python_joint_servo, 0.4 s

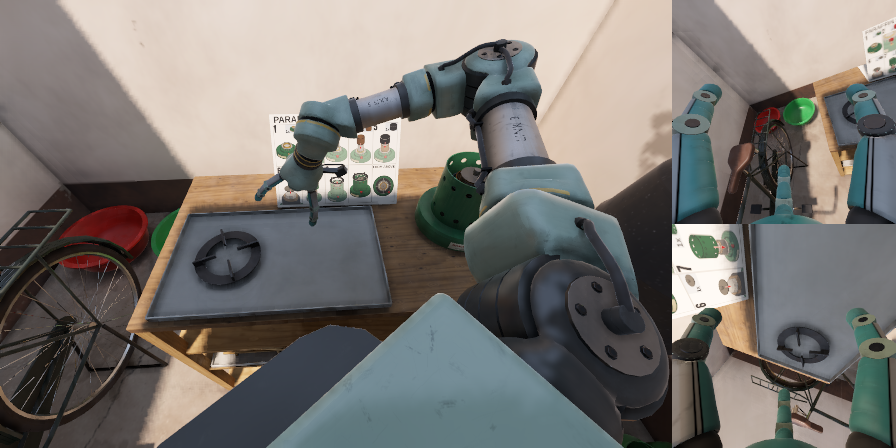R joints 105 55 -117 114 -124 66 101, 536 -266 1061, 39 12 -91, -56 82 -14, 142, tips 0 -82 146, 71 41 146, -70 41 147. L joints 79 81 -38 130 -116 71 -76, 474 311 1393, 86 -38 -35, -39 -92 5, 142, tips 0 82 147, 71 -41 147, -71 -41 147. Torso joints 482. Base. Head -38 49. Camera 87 -48 1515, 52 -41 -75, -62 -78 0
right.servo_j([1.840, 0.958, -2.041, 1.988, -2.166, 1.144, 1.762])
right.gripper.move(0.142)
right.move_thumb(0.000, -0.082, 0.146)
right.move_index(0.071, 0.041, 0.146)
right.move_middle(-0.070, 0.041, 0.147)
left.servo_j([1.384, 1.414, -0.656, 2.261, -2.029, 1.245, -1.324])
left.gripper.move(0.142)
left.move_thumb(0.000, 0.082, 0.147)
left.move_index(0.071, -0.041, 0.147)
left.move_middle(-0.071, -0.041, 0.147)
torso.move(0.482)
base.move(0.000, 0.000, 0.000)
head.move(-0.668, 0.850)

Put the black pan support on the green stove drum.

right.servo_j([1.735, 0.676, -1.985, 1.740, -2.052, 1.205, 2.050])
right.move_index(0.070, 0.041, 0.146)
right.move_middle(-0.071, 0.041, 0.147)
left.servo_j([1.410, 1.422, -0.687, 2.263, -2.023, 1.232, -1.319])
head.move(-0.667, 0.850)
